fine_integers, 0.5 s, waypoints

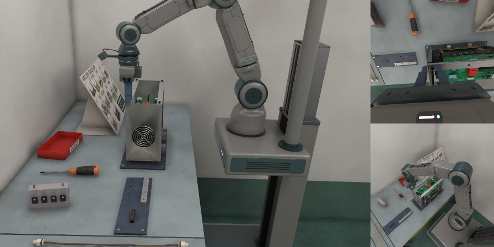R 521 110 265, 0 0 -100, 0 -100 0, 26. Base. Camera 388 1250 639, -6 -92 -38, -100 4 6
52133,11009,26466,31376,39,1,2554,0,0,0

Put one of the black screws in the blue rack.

52132,11013,26398,31374,36,20,2016,0,0,-3
